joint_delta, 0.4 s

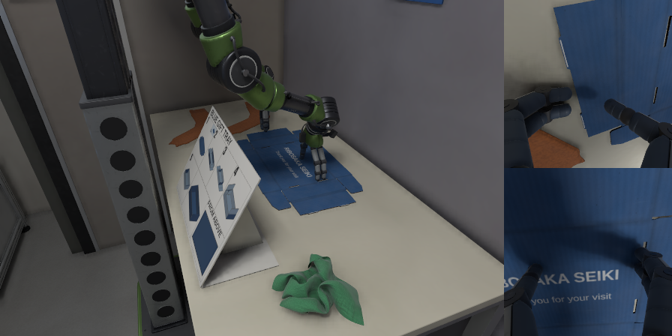R joints -12 10 55 45 -63 82, 466 -66 16, 0 -1 -100, 0 -100 1, 126, tips 0 -73 145, 12 71 146, -12 72 145. L joints 25 18 35 39 -96 37, 415 266 11, -7 -27 -96, -27 -92 27, 39, tips 0 29 129, 12 -27 131, -12 -28 130. Torso joints 843. Base. Camera -3 -937 625, 24 81 -53, 95 -30 -4

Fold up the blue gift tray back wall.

R503504482508505487498t500502501i500499500m500497502 L497508480501510495501t500500500i500500500m500501500 B500500500
